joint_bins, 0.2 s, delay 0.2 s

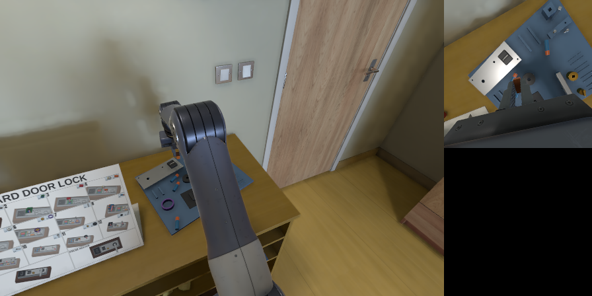R joints 10 52 55 -1 61 8, 678 -108 152, 19 -5 -98, -30 -95 -2, 14. Torso joints 478. Base. Camera 13 106 734, 64 -43 -64, -55 -83 0

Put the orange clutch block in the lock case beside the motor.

115 107 149 122 130 165 0 128 128 128 128
